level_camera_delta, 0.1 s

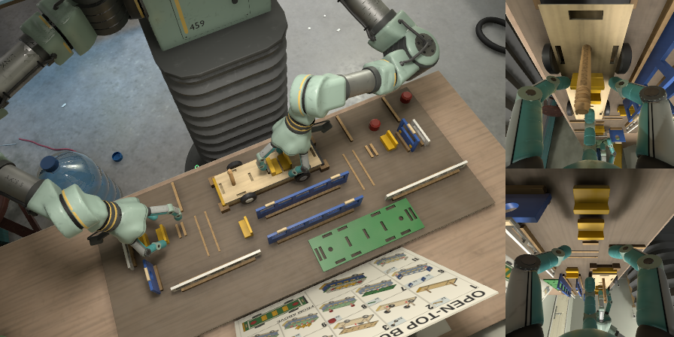R -281 823 270, 40 90 16, 9 -21 97, 64, tips 0 -40 147, 35 20 146, -35 20 146. L -13 841 429, -30 95 -12, 76 17 -62, 65, tips 0 41 146, 36 -21 147, -35 -20 147. Base. Camera 914, -8 89 44, 100 9 0

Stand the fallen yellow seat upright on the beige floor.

R500500500500500500501t500500500i500500500m500500500 L485495496495503516501t500500500i500500500m500500500 B500500500
